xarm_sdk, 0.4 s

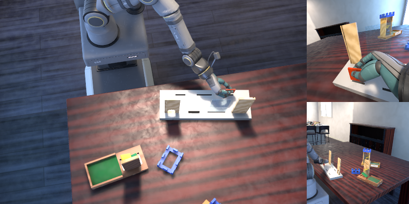R 416 492 72, 13 81 -57, 98 -17 -2, 0, tips 13 32 104, 17 45 105, 3 44 105. Base. Camera 975 129 1398, -39 3 -92, 15 99 -3
arm.set_servo_cartesian([415.6, 492.3, 72.3, -178.1, -55.1, 78.5])
arm.set_gripper_position(0)
arm.move_thumb(13.2, 32.0, 103.6)
arm.move_index(17.5, 44.8, 105.3)
arm.move_middle(3.4, 44.4, 105.2)
base.move(0.0, 0.0, 0.0)

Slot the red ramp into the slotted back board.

arm.set_servo_cartesian([414.5, 489.7, 85.6, -180.9, -51.4, 84.8])
arm.move_thumb(13.9, 42.2, 99.8)
arm.move_index(17.4, 38.5, 102.0)
arm.move_middle(3.8, 40.3, 102.8)
base.move(0.1, 0.1, 0.0)
